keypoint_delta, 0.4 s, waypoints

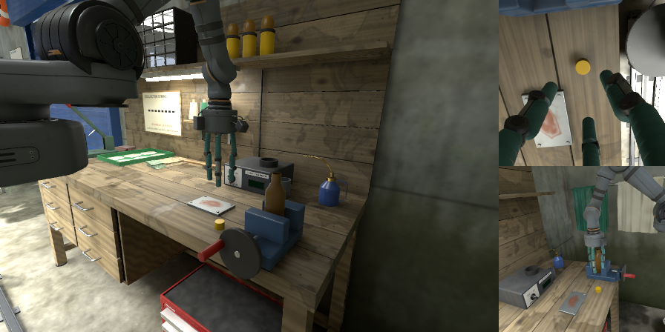R -82 206 655, 0 100 0, 3 0 -100, 60. Camera 372, 1 25 97, 100 -3 0

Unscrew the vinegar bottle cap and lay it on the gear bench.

done
